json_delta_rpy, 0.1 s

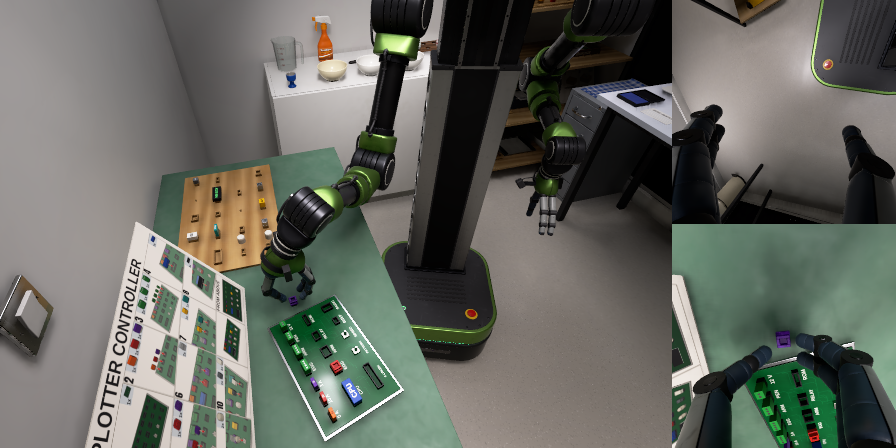R 575 -428 893, -2 3 -100, -47 88 3, 26, tips 0 -22 145, 12 21 147, -12 21 147. L 164 221 791, 37 0 -93, -93 0 -37, 126, tips 0 75 145, 12 -74 147, -12 -74 147. Base. Camera 1067 -228 1594, -71 -13 -69, -14 99 -4

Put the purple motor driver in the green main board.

{"right": {"position": {"x": -0.1, "y": 0.2, "z": -4.5}}}
